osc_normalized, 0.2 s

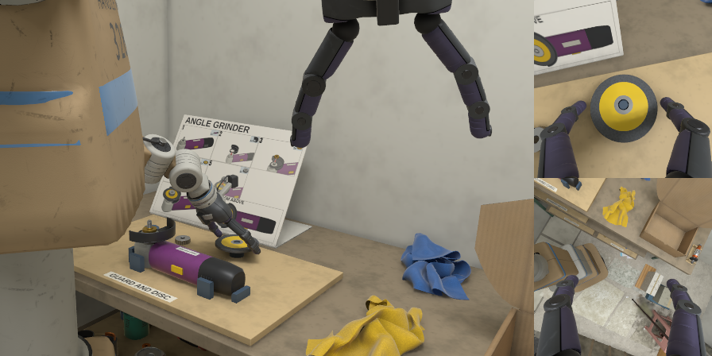R 306 -178 1235, 27 24 -93, 87 -48 13, 126, tips 0 -74 146, 0 74 147. L 399 562 835, 54 27 -79, 44 -90 -1, 110, tips 0 63 146, 0 -63 146. Base. Camera 53 -583 1316, 33 91 -27, 94 -33 4

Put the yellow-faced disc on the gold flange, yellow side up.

[-0.002, 0.000, 0.001, 0.000, 0.000, 0.000, -1.00, 0.000, 0.000, 0.000, 0.000, 0.000, 0.000, 0.000, -0.005, -0.010, 0.000, 0.000, 0.000, -0.74, 0.000, 0.000, 0.000, 0.000, 0.000, 0.000, 0.000, 0.000, 0.000]
